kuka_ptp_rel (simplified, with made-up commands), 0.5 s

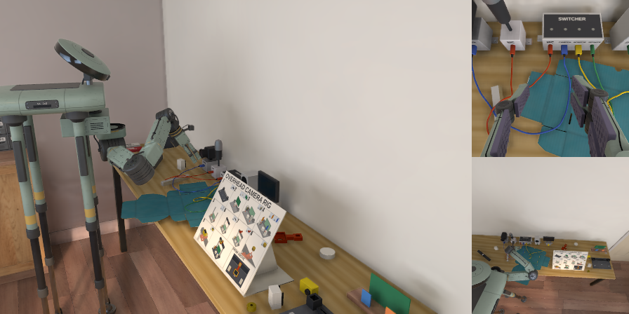R joints 80 88 -57 144 90 -92 -127, 599 -32 176, 52 9 -85, 17 -99 0, 60. Torso joints 581. Base. Camera 226 -1933 796, 28 91 -31, 95 -30 0

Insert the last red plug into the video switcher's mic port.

END
